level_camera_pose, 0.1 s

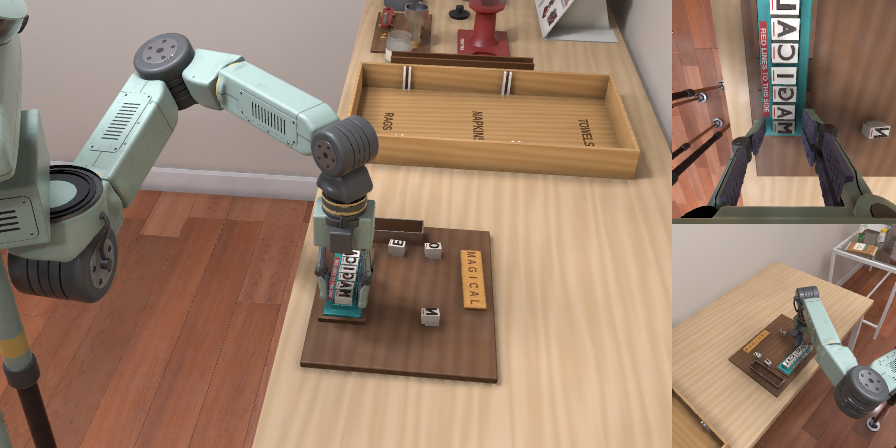R 13 797 975, 0 100 0, 99 0 -12, 46. Base. Camera 852, 0 57 82, 100 0 0
R503699494500600500599500488046 B500500500

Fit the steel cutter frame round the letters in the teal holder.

R503699494500600500599500488052
